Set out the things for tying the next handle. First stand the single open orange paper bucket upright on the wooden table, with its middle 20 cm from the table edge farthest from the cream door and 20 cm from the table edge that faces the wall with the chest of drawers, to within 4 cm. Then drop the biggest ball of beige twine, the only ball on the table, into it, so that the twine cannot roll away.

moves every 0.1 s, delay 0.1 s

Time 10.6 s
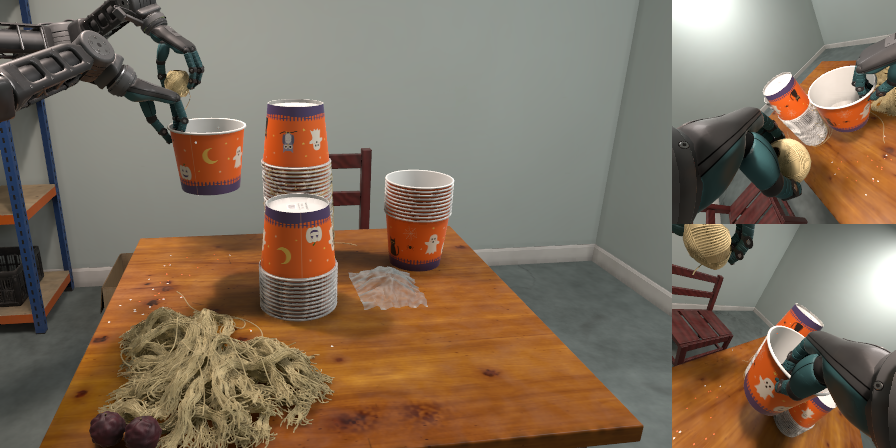C520 R411557550519598510585479548000t516542624i522555625m505551625r488551621e353528446 L403536605500600499402500520052t515492624i521424625m504426625r488430622e311514664

R500481500e500480500 L500481500e500480500
R500481500e500480500 L500481500e500480500
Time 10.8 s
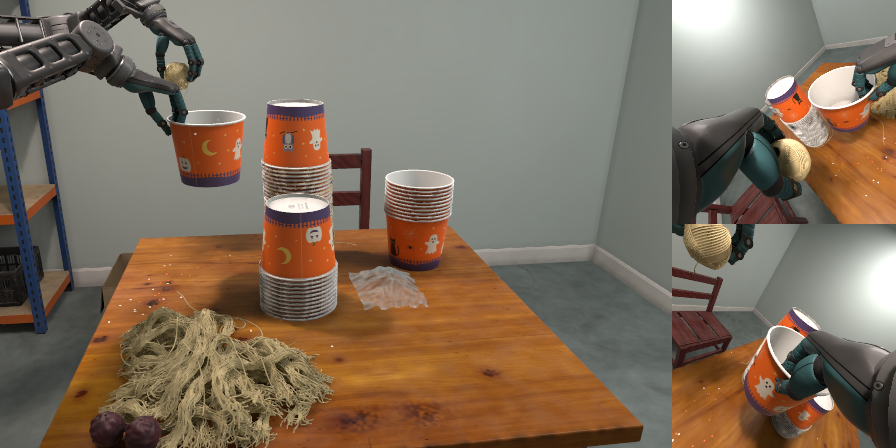C520 R411553550519598510585479548000t516542624i522555625m505551625r488551621e353524446 L403532605500600499402500520052t515492624i521424625m504426625r488430622e311510664

R500482500t498515494m500496498e500481500 L500481500e500481500
R500485500e499483500 L500485500e500483500
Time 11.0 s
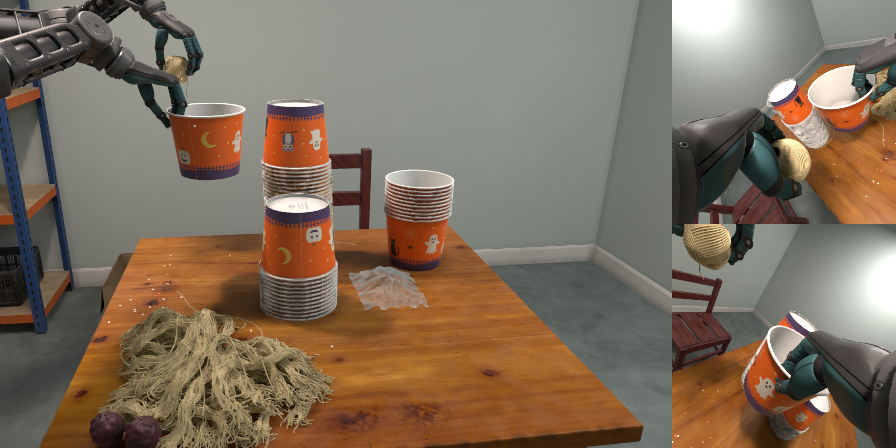C520 R411549550519598510585479548000t516542624i522555625m505551625r488551621e353520446 L403528605500600499402500520052t515492624i521424625m504426625r488430622e311506664

R500491500e499488500 L500490500e499487500
hold
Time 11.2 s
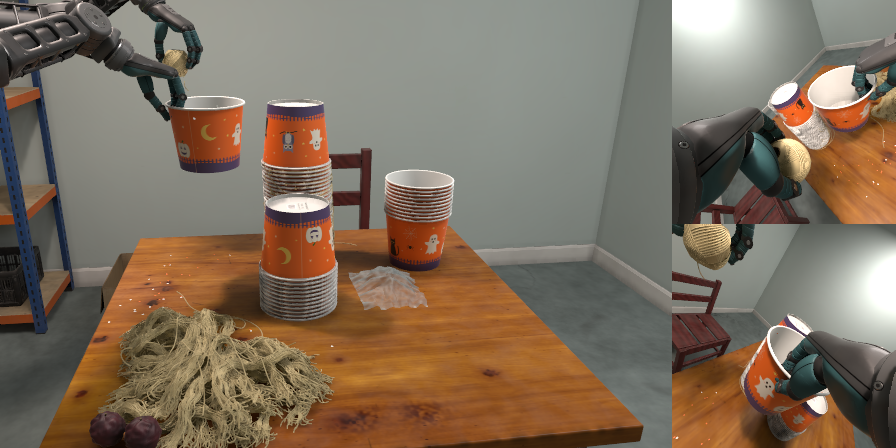C520 R411546550519598510585479548000t516542624i522555625m504551625r488551621e353517446 L403525605500600499402500520052t515492624i521424625m504426625r488430622e311503664

hold
R500499500
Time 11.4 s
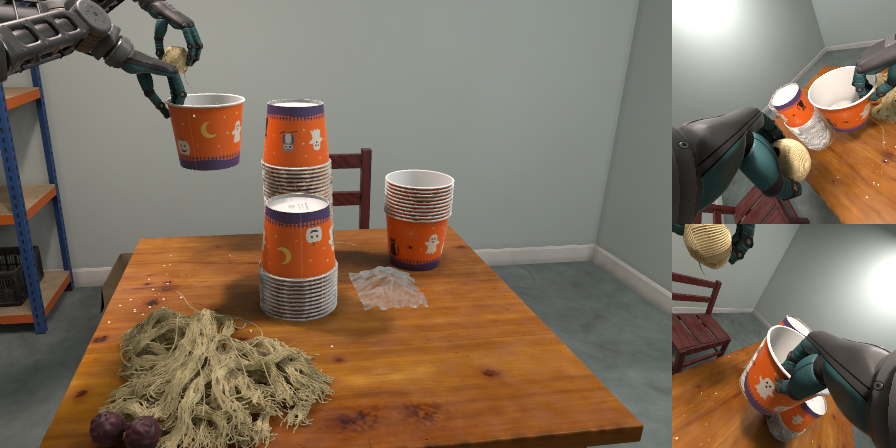C520 R411546550519598510585479548000t516542624i522554625m504551625r488551621e353517446 L403525605500600499402500520052t515492624i521424625m504426625r488430622e311503664

L500499500t501485499
hold
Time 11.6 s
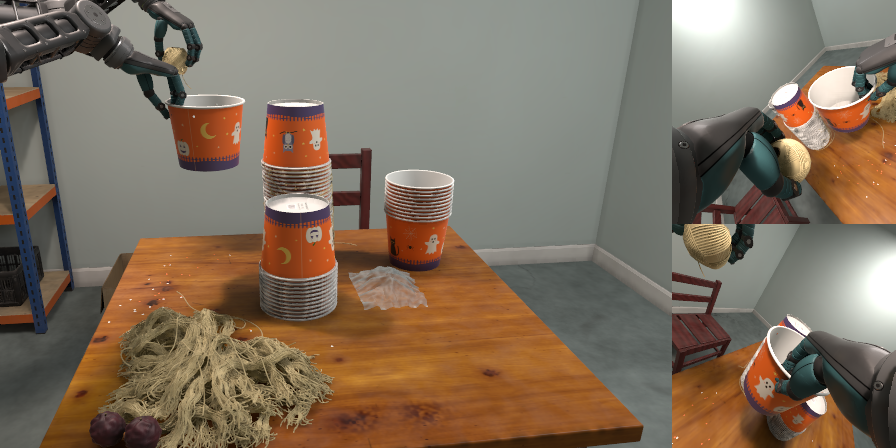C520 R411546550519598511585479548000t516542624i522554625m504551625r488551621e353517446 L403525605500600499402500520052t515492624i521424625m504426625r488430622e311503664

hold
hold
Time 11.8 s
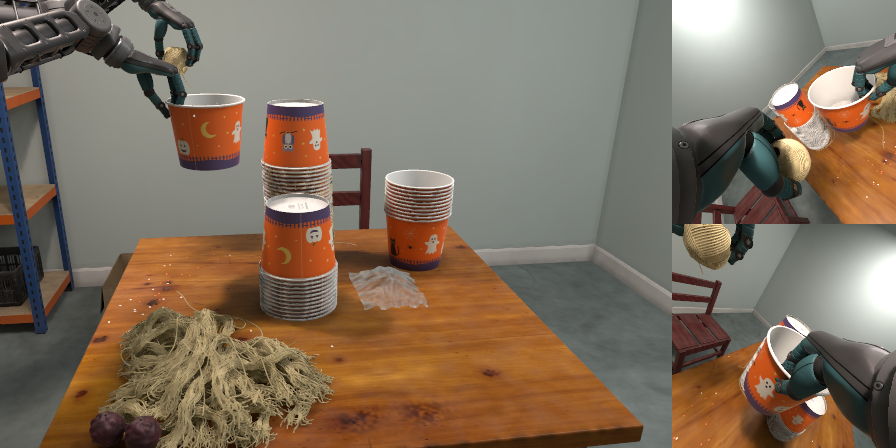C520 R411546550519598511585479548000t516542624i522554625m504551625r488551621e353517446 L403525605500600499402500520052t515492624i521424625m504426625r488430622e311503664

B503500497
B509500491
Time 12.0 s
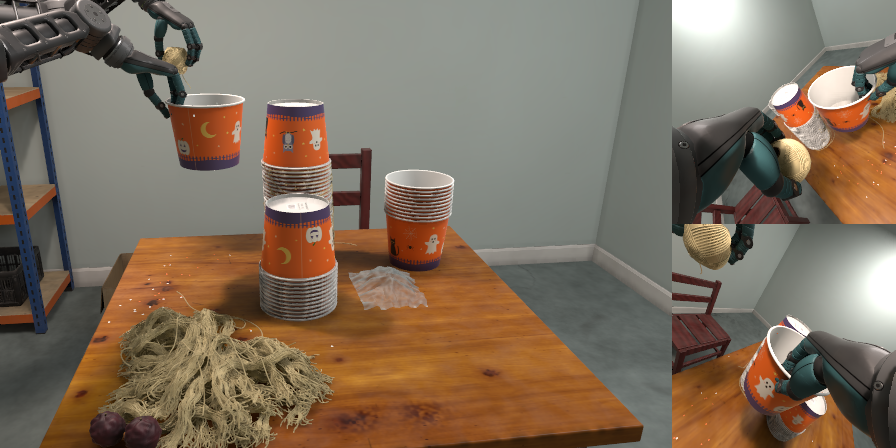C520 R411546550519598511585479548000t516542624i522554625m504551625r488551621e353517446 L403525605500600499402500520052t515492624i521424625m504426625r488430622e311503664

B516500485
B522500479
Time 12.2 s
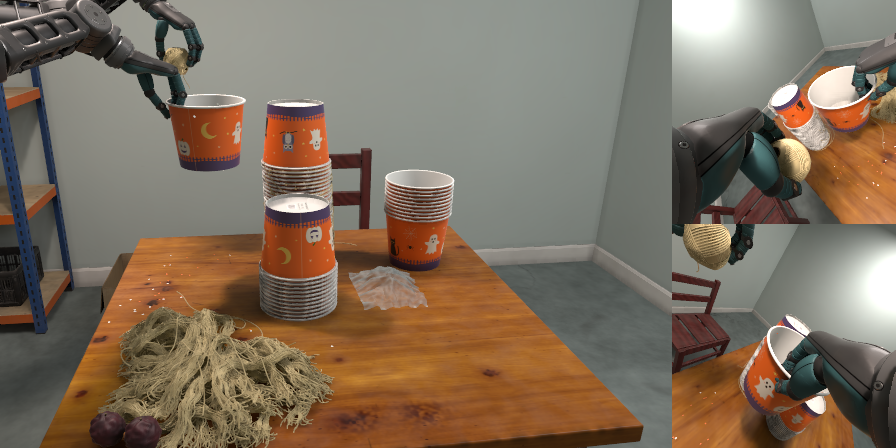C520 R413546548519598510586479546000t516542624i522554625m504551625r488551621e354517444 L406525603500600499402500522052t515492624i521424625m504426625r488430622e317503664

B529501473
B535502467
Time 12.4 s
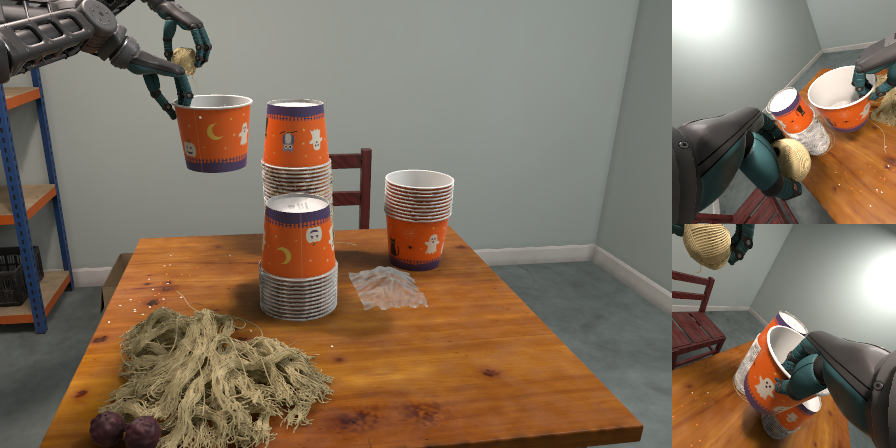C520 R418546543519598510588478543000t516542624i522554625m504551625r488551621e356517442 L413525599500600499403500525052t515492624i521424625m504426625r488430622e327503662

B541502462
B546503458
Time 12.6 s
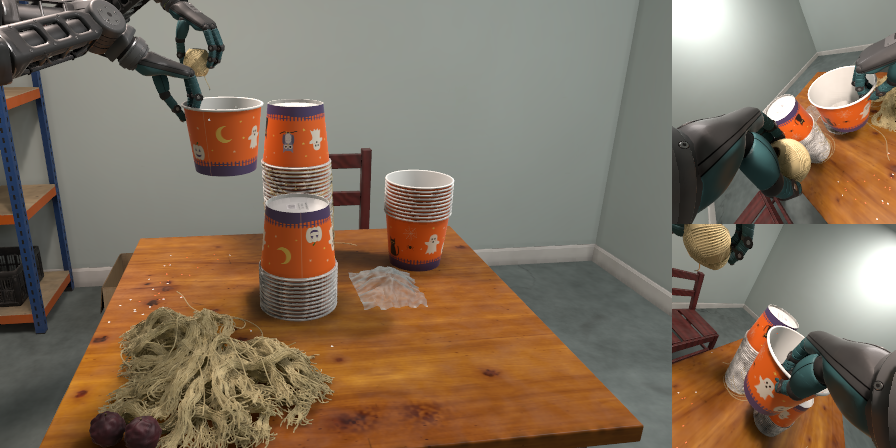C520 R426546537520598509590478539000t516542624i522554625m504551625r488551621e359517438 L424525593500600499405500530052t515492624i521424625m504426625r488430622e342503660

B551506453
B556509449
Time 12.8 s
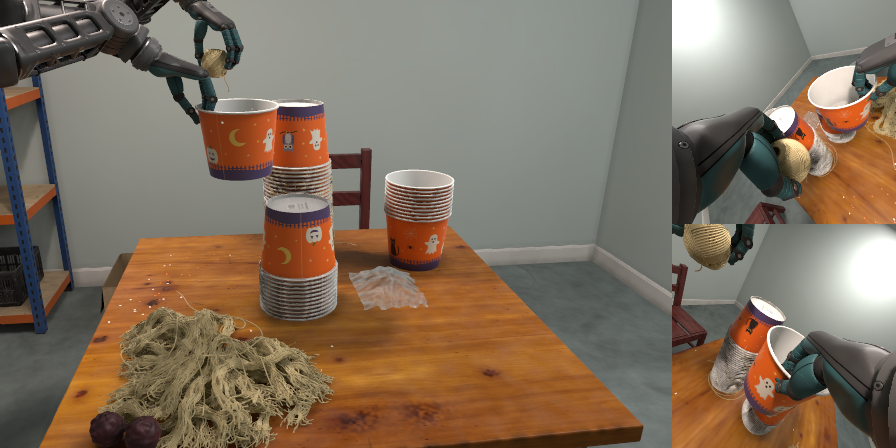C520 R438546527520598507592478532000t516542624i522554625m504551625r488551621e363517435 L440525582500600499407500537052t515492624i521424625m504426625r488430622e360503657

B561511445
B565514442
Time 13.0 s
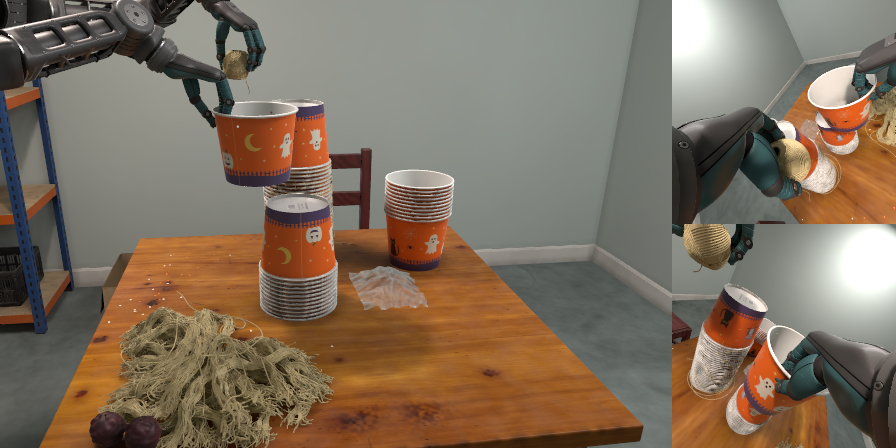C520 R446546520521598506594478526000t516542624i522554625m504551625r488551621e367517431 L452525575500600499410500543052t515492624i521424625m504426625r488430622e381503653

Lt502485499 B567517439
B569521438
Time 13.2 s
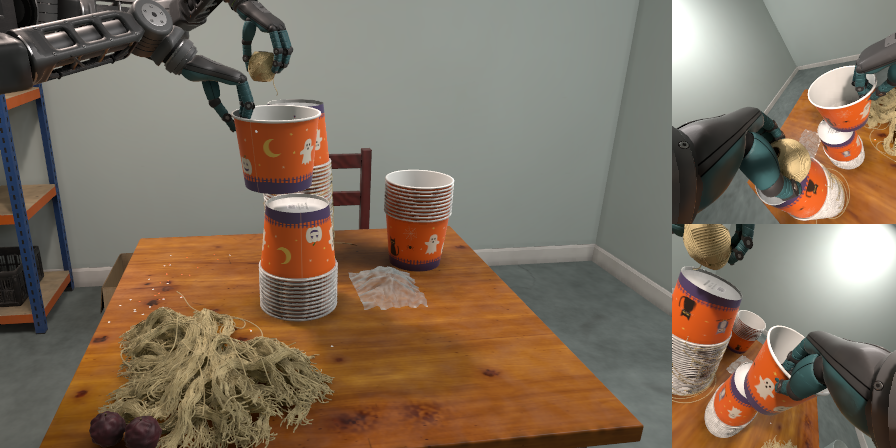C520 R458546509521598504596478518000t516542624i522554625m504551625r488551621e371517428 L468525563500600499414500550052t515492624i521424625m504426625r488430622e405503648

B570525436
B570529435
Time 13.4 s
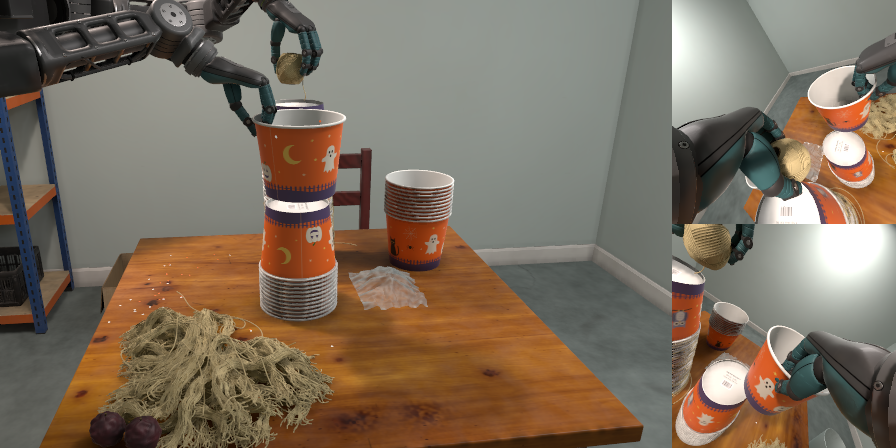C520 R472546495522598502597478507000t516542624i522554625m504551625r488551621e375517425 L488525548499600499420500560052t516492624i521424625m504426625r488430622e430503641

B569532434
B567535435
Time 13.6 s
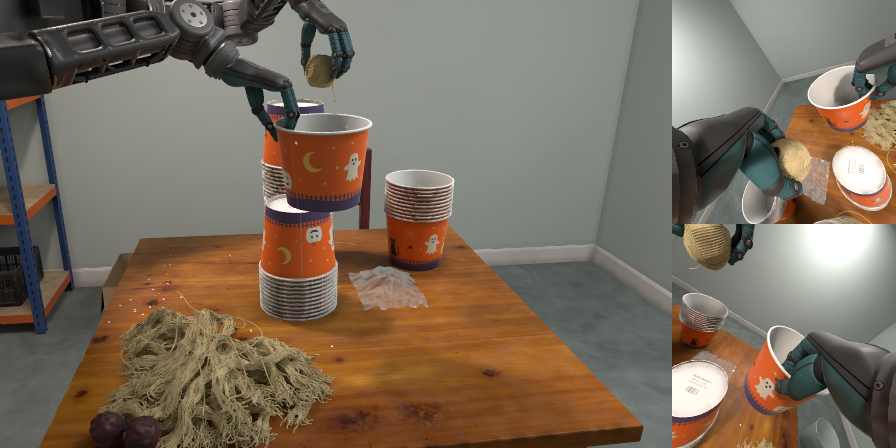C520 R480546487522598500598478500000t516542624i522554625m504551625r488551621e379517424 L500525539499600499424500565052t516492624i521424625m504426625r488430622e454503634

B565538435
B561540437
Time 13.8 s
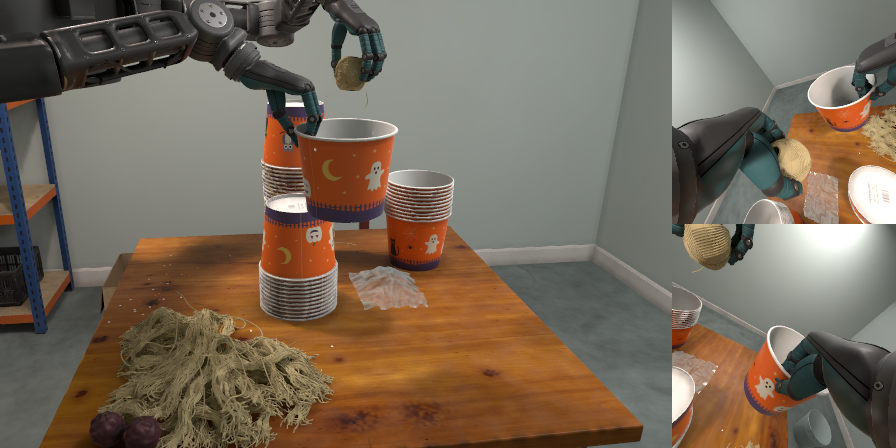C520 R491546474521598498597478488000t516542624i522554625m504551625r488551621e383517423 L517525523499600499433500574052t516492624i521424625m504426625r488430622e477503625

B557541439
B552541441
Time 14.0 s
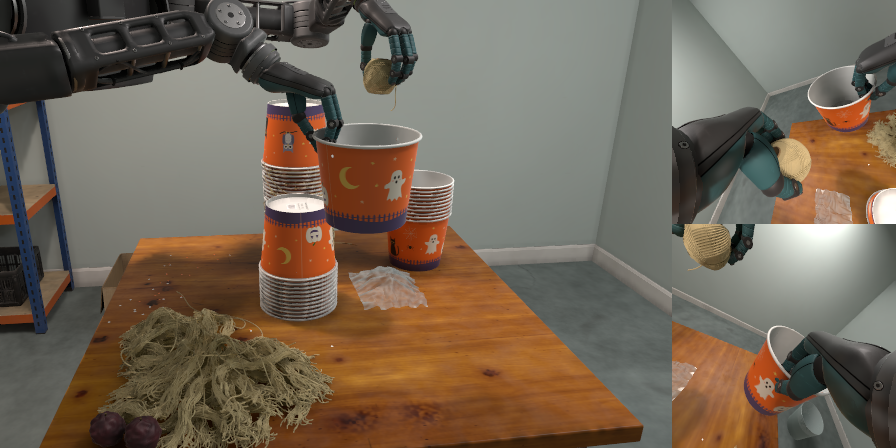C520 R497546467521598496596478482000t516542624i522554625m504551625r488551621e386517424 L526525514499600499438500578052t516492624i521424625m504426625r488430622e498503617

Rm500495498 B547541444
B542540447
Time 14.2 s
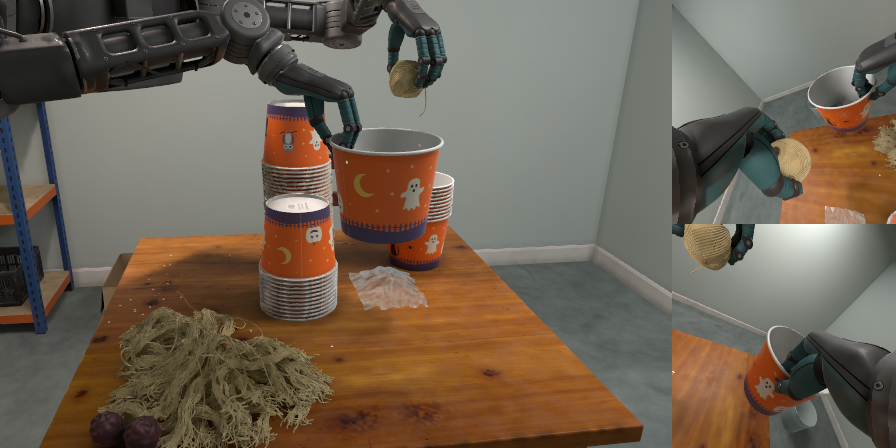C520 R502546458521598494594478474000t516542624i522554625m504551625r488551621e389517426 L536525503499600499445500583052t516492624i521424625m504426625r488430622e516503608

Lt500485499m500506498 B537538452
B532535456
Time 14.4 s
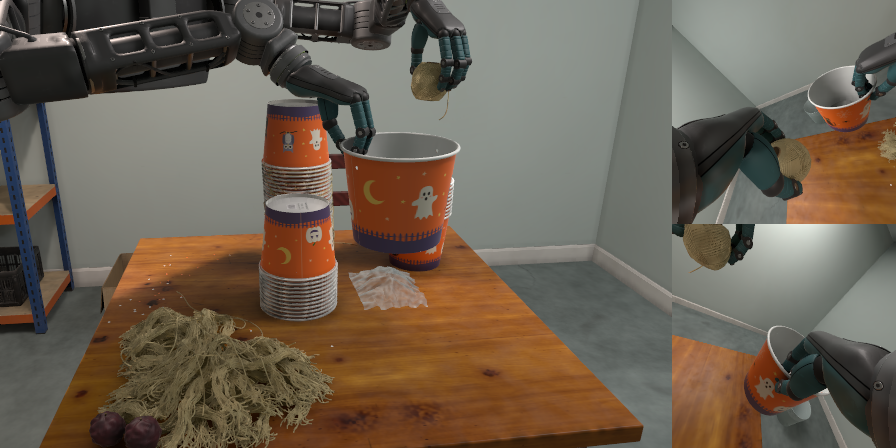C520 R508546450520598492591478465000t516542624i522554625m504551625r488551621e391517428 L545525492499600499453500588052t516492624i521424625m504426625r488430622e531503601

B527532461
B522528466
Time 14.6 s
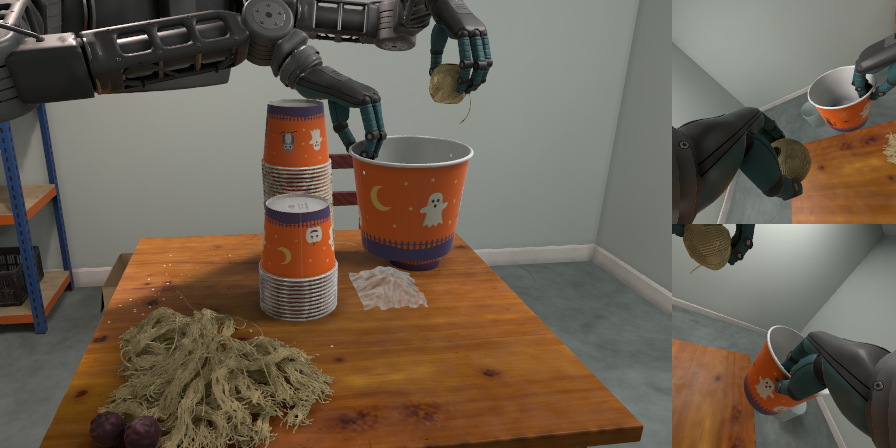C520 R510546447520598492590478461000t516542624i522554625m504551625r488551621e392517430 L549525486499600499457500590052t516492624i521424625m504426625r488430622e542503594

B517524471
B513519477
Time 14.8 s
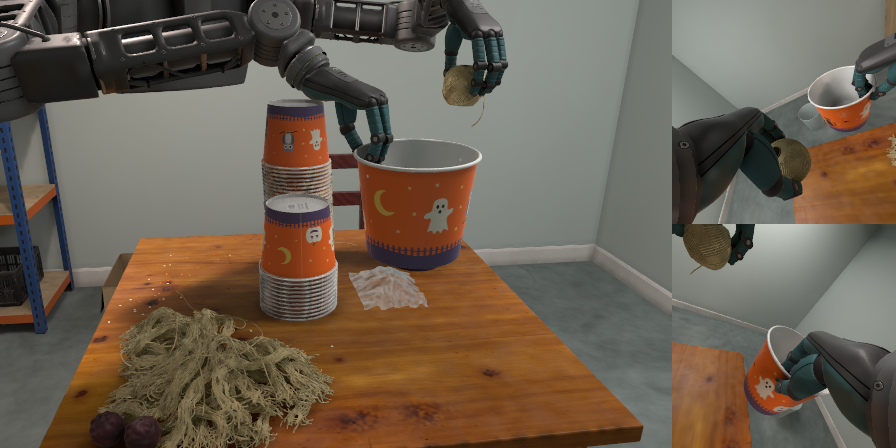C520 R511546443519598491588478457000t516542624i522554625m504551625r488551621e393517432 L552525481499600500461500592052t516492624i521424625m504426625r488430622e550503590

B509512483
B504504489
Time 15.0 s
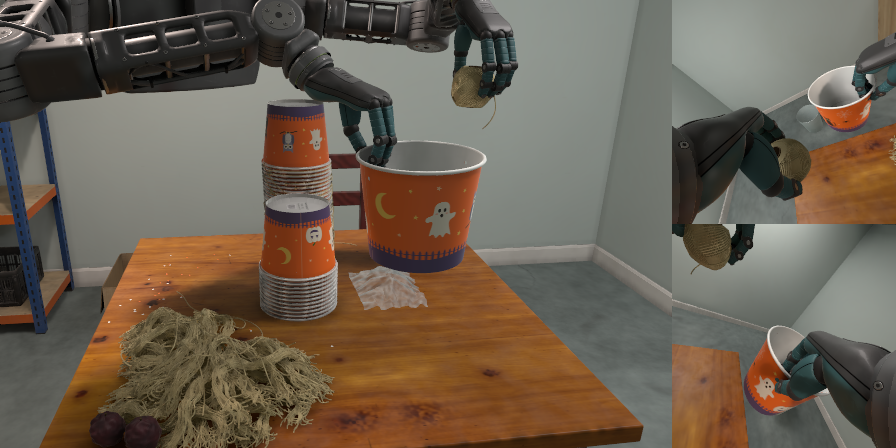C520 R512546441519598490586478454000t516542624i522554625m504551625r488551621e393517433 L554525477499600500464500593052t516492624i521424625m504426625r488430622e554503586

hold
hold
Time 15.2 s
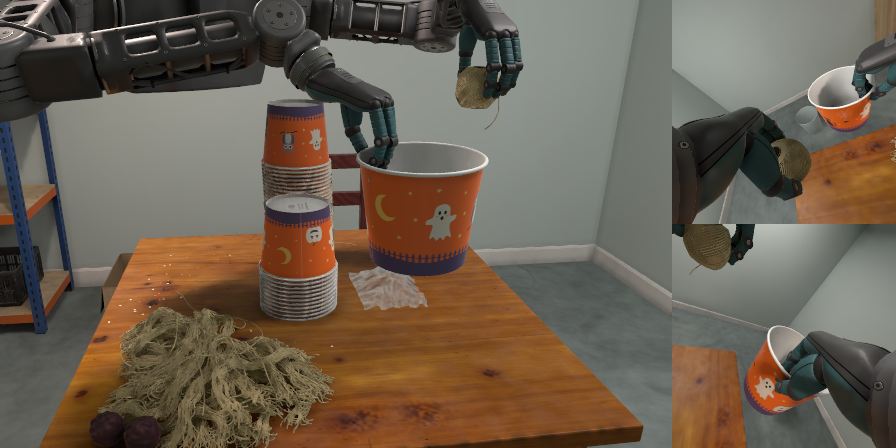C520 R511546439519598490586479453000t516542624i522554625m504551625r488551621e392517433 L554525475499600499465500594052t516492624i521424625m504426625r488430622e555503585

Rt499515495m501495497
Lt499485499
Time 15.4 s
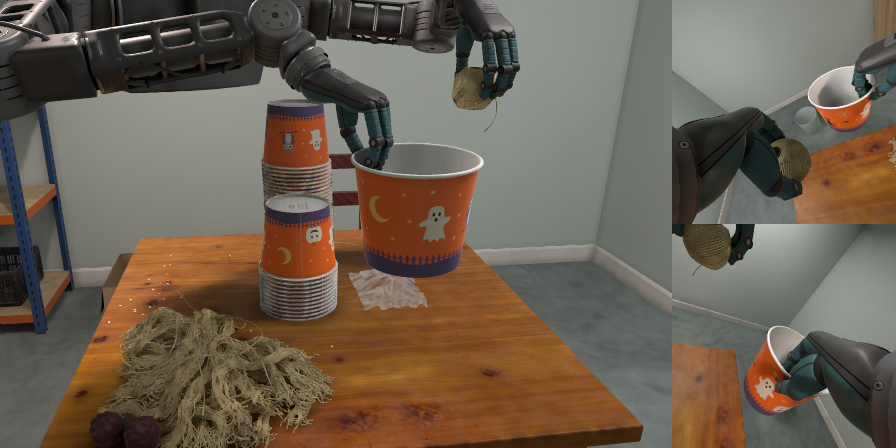C520 R511546440519598490586479453000t516541624i522554625m504551625r488551621e392517433 L553525475499600499465500594052t516492624i521424625m504426625r488430622e554503585

hold
hold
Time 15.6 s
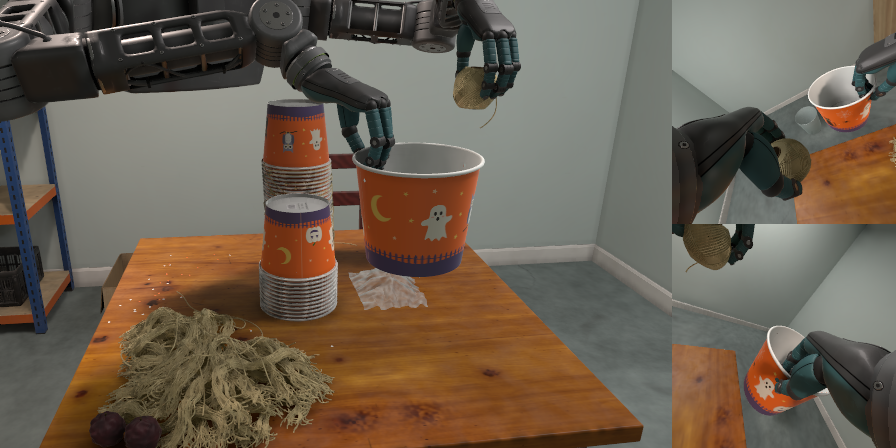C520 R511546439519598490586479453000t516542625i522554625m505551625r488551621e392517433 L554525475499600499465500594052t515492624i521424625m504426625r488430622e554503585

hold
hold
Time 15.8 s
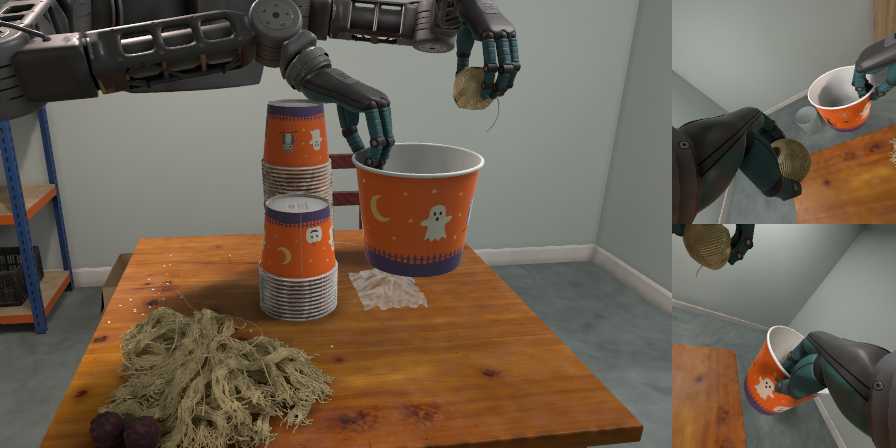C520 R511546440519598490586479453000t516542625i522554625m505551625r488551621e392517433 L554525475499600499465500594052t515492624i521424625m504426625r488430622e554503585

hold
R505509506500498500500
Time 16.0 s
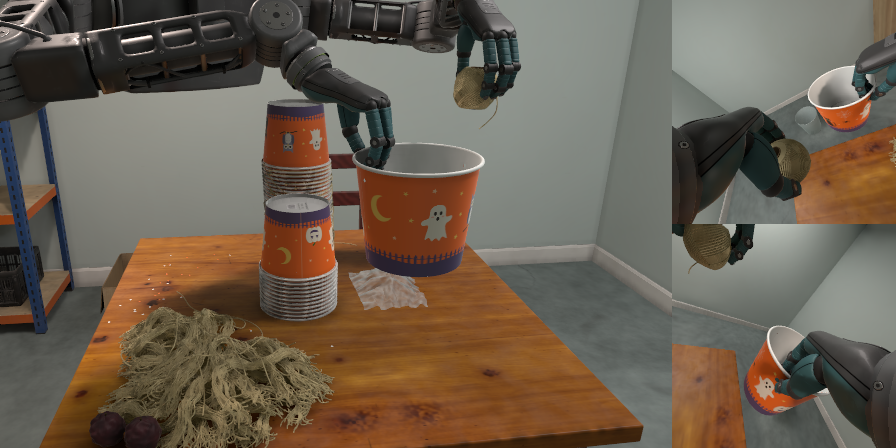C520 R511546439519598490586479453000t516542625i522554625m505551625r488551621e392517433 L554525475499600499465500594052t515492624i521424625m504426625r488430622e555503585

R511519512500495500500
R518530520500492500500
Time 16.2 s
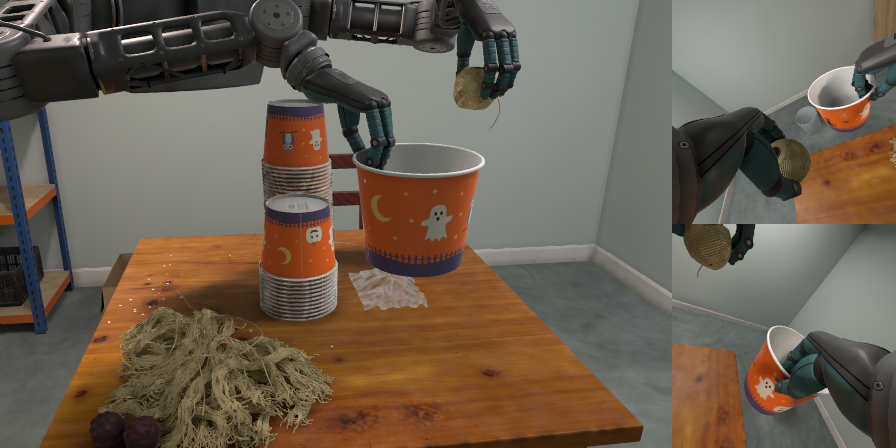C520 R512548441519598490587479455000t516542625i522554625m505551625r488551621e394518434 L554525475499600499465500594052t515492624i521424625m504426625r488430622e555503585

R522537524499490500500
R524541526499489501500
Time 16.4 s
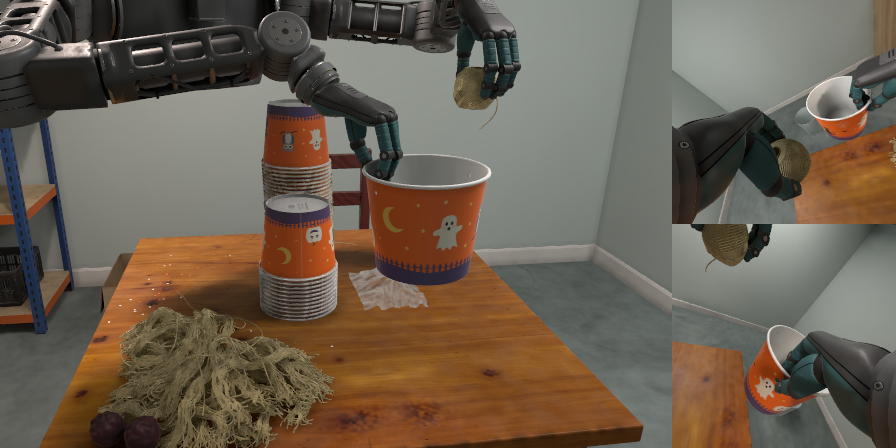C520 R516555445519598491589479460000t516542625i522554625m505551625r488551621e397521435 L554525475499600499465500594052t515492624i521424625m504426625r488430622e555503585

R525543527500489501500
R525542528500489500500
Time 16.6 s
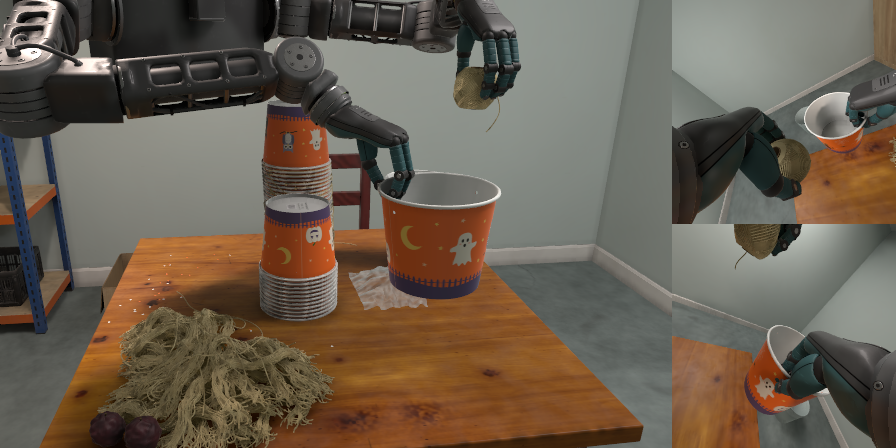C520 R523566452519598493593480470000t516542625i522554625m505551625r488551621e402524438 L554525475499600499465500594052t515492624i521424625m504426625r488430622e555503585

R525542528500489500500
R525542527499489500500
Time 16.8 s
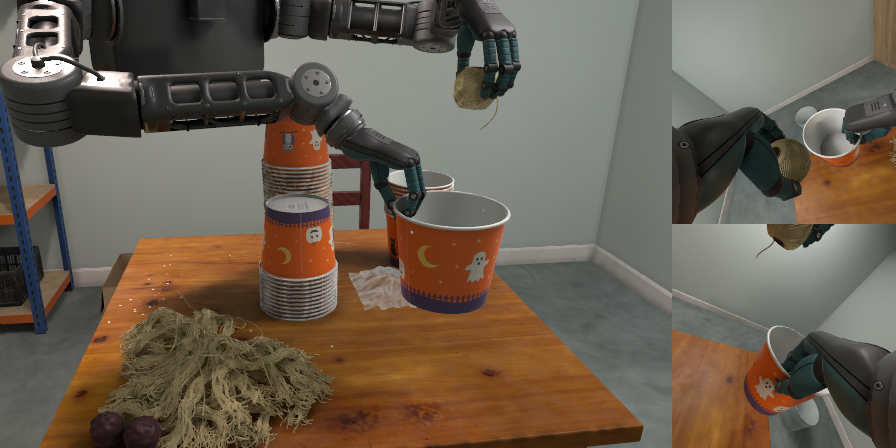C520 R528574458519598494595480477000t516542625i522554625m505551625r488551621e407528441 L554525475499600499465500594052t515492624i521424625m504426625r488430622e555503585

R525543527499489500500
R525543527500489500500 Lt502485499m500507498
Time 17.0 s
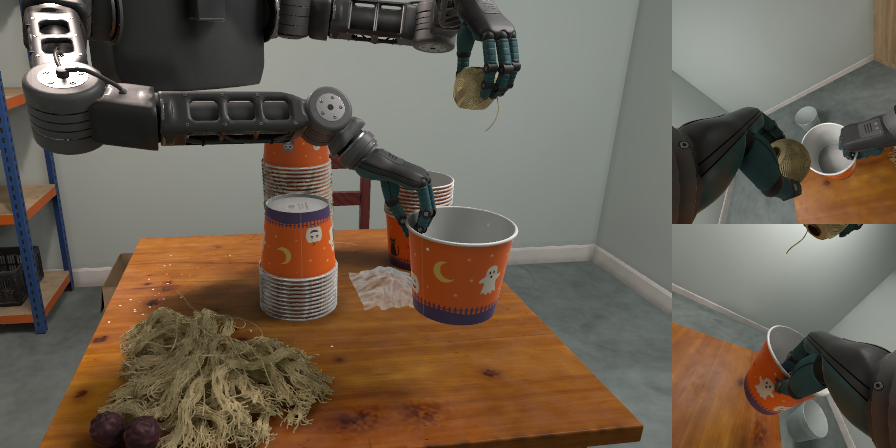C520 R532581462519598495596480483000t516542625i522554625m505551625r488551621e413531445 L554525475499600499465500594052t515492624i521424625m504426625r488430622e555503585

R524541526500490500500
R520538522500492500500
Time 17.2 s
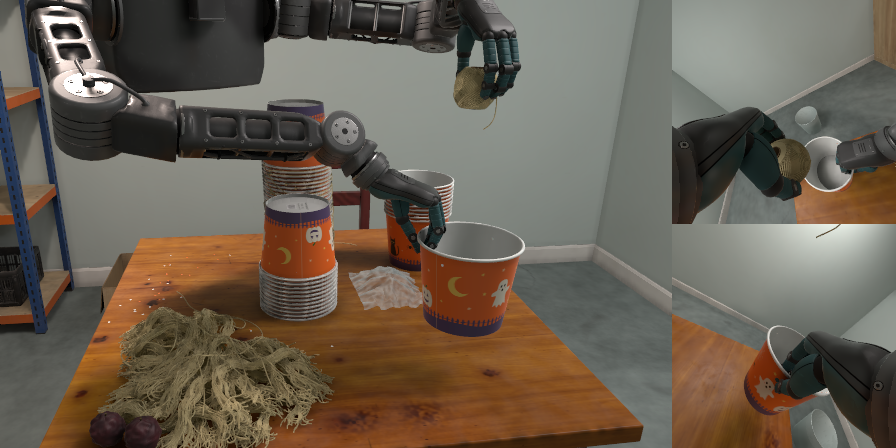C520 R537590468519598496598480491000t516541625i522554625m505551625r488551621e418533450 L554525475499600499465500594052t515492624i521424625m504426625r488430622e555503585

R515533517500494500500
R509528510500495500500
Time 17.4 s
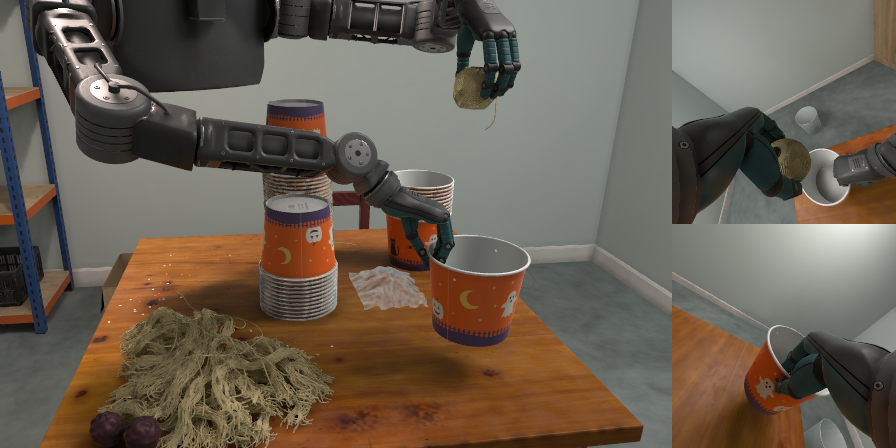C520 R542599473519598497598481497000t516542625i522554625m505550624r488551621e423535454 L554525475499600499465500594052t516492624i521424625m504426625r488430622e555503585

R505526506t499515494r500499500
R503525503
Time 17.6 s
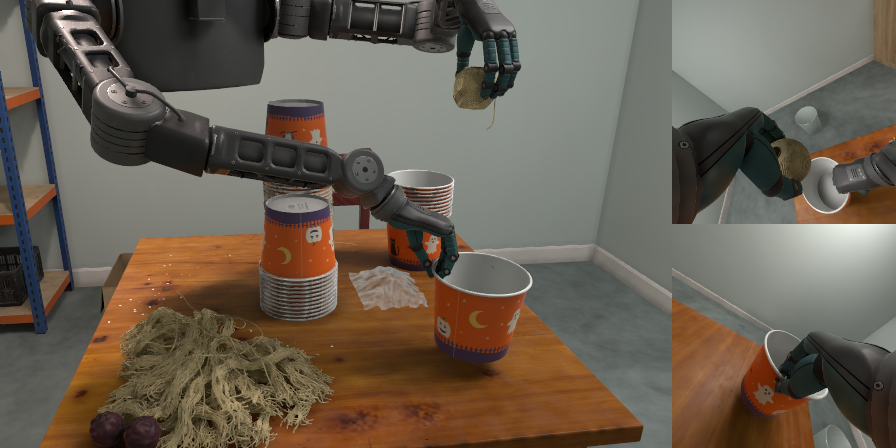C520 R543605474519598498598481499000t516542625i522554625m505550624r488551621e425536456 L554525475499600499465500594052t516492624i521424625m504426625r488430622e555503585

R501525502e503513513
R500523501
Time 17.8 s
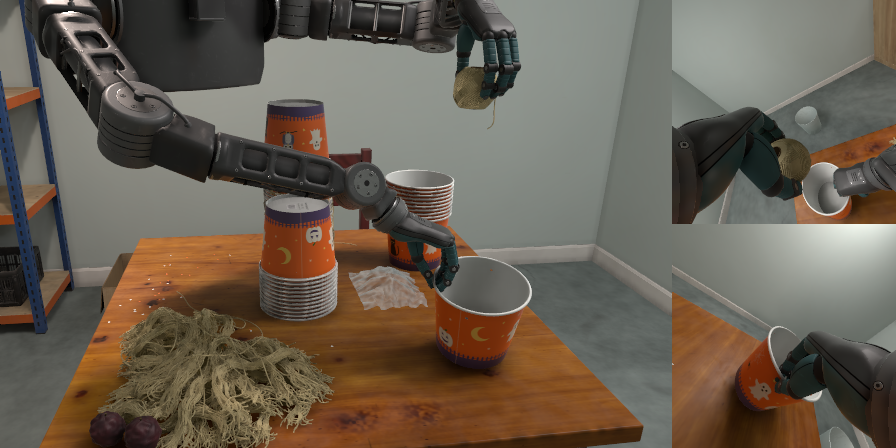C520 R543608475519598498598481499000t516542625i522554625m505550624r488551622e426539459 L554525475499600499465500594052t516492624i521424625m504426625r488430622e555503585

R500521499t499512496i499493497m500497498
R500514499t500504499i500498500m500499500r500499500 Lt500485499
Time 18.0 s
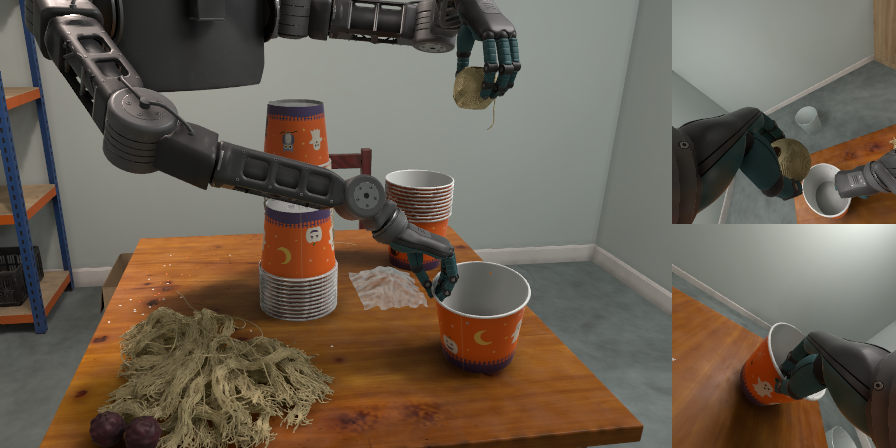C520 R544614475520598498598480499000t516541625i522553624m505550624r488551622e426540461 L554525475499600499465500594052t516492624i521424625m504426625r488430622e555503585

Rt500499500i500502500m500501500r500501500
R499502499t500497500i500503500m500503500r500503500
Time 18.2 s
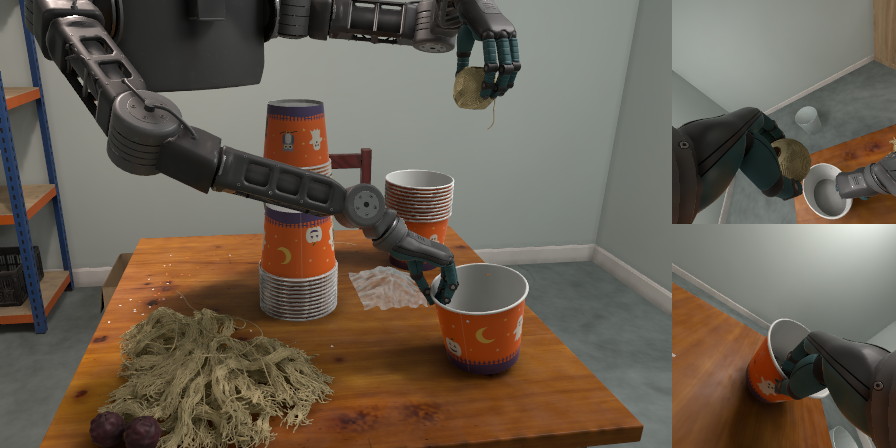C520 R544615475520598498598480499000t516540625i522555625m505551624r488551622e426541462 L554525475499600499465500594052t516492624i521424625m504426625r488430622e555503585

R500500500500499500500t500496500i500505500m500505500r500505500
R500500500t499486499i500514500m500515501r500510500
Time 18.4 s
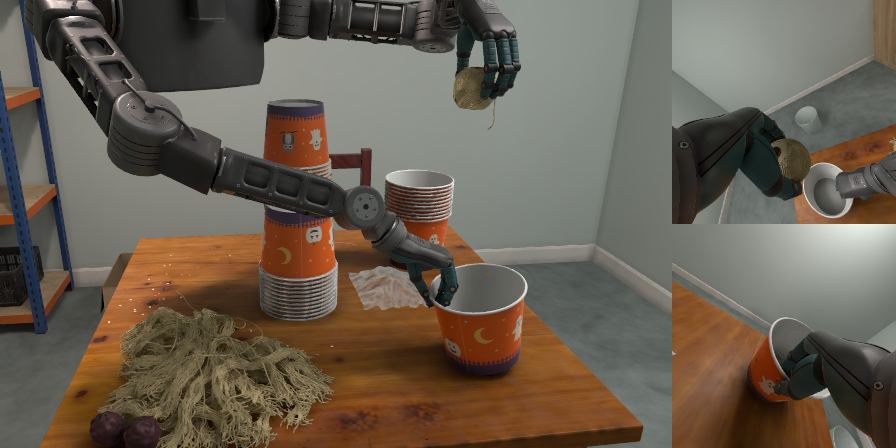C520 R543616475519598498598481499000t516539625i522556625m505553624r488553622e426541462 L554525475499600499465500594052t516492624i521424625m504426625r488430622e555503585

Rt499488499i500510500m500513501r500508499
Rt499492499i499505500r500509500
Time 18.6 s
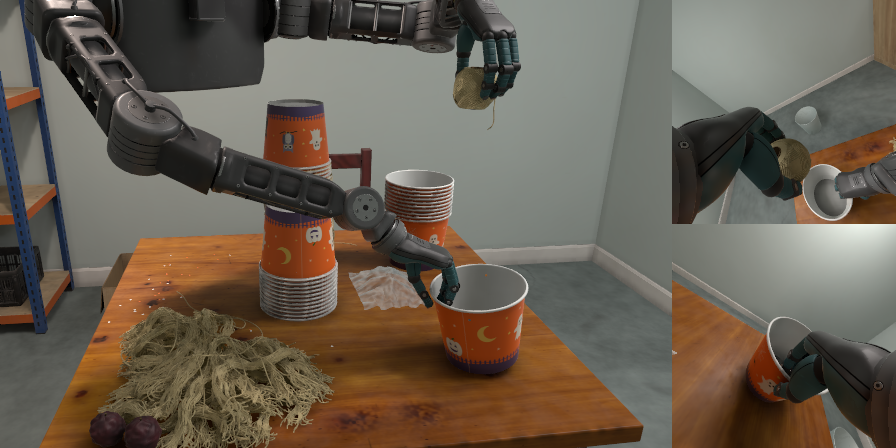C520 R544615475520598498598480500020t515529624i522566625m505564625r488561621e426541462 L554525475499600499465500594052t516492624i521424625m504426625r488430622e555503585

Rr500506500
hold
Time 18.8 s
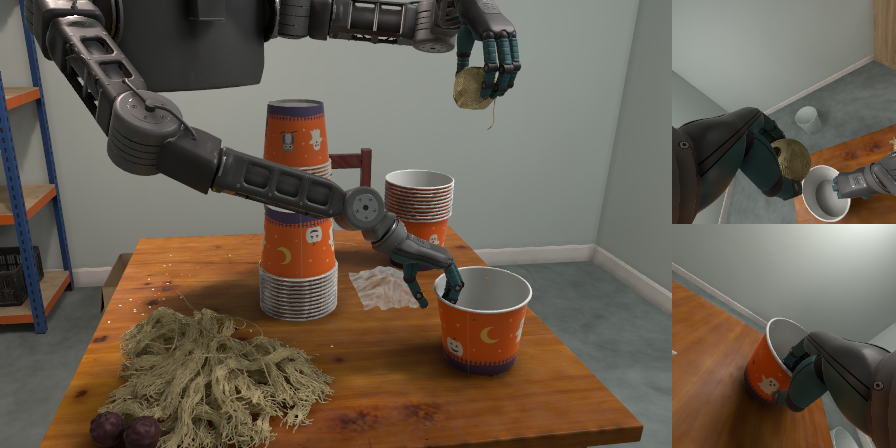C520 R543615475520598498598480500024t515527624i521566625m505566625r488565621e426541462 L554525475499600499465500594052t516492624i521424625m504426625r488430622e555503585

Rm499500500
hold
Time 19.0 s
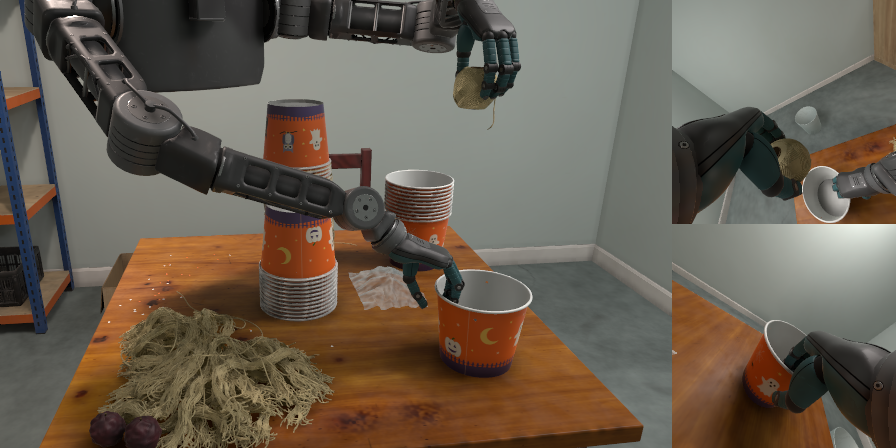C520 R543615475520598498598480500024t515527624i521566625m504566625r488566621e426541462 L554525475499600499465500594052t516492624i521424625m504426625r488430622e555503585

hold
R498489500t500487500i500513500m500513500r500512500 L501510498
R495477500t500493500i500508500m500507500r500507500 L502522497500499500500
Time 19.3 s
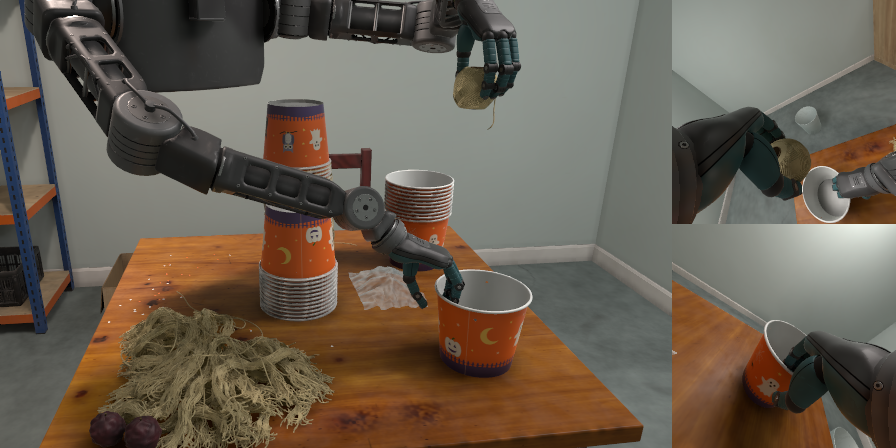C520 R543614475519598498598481500030t515524624i521569625m504569625r488569621e426540461 L554526475499600499465500594052t516492624i521424625m504426625r488430622e554504585

R491467498t500484500i500516500m500516500r500513500 L503537496
R484465497t500477500i500523500m500521500r500519501 L505544496500498500500
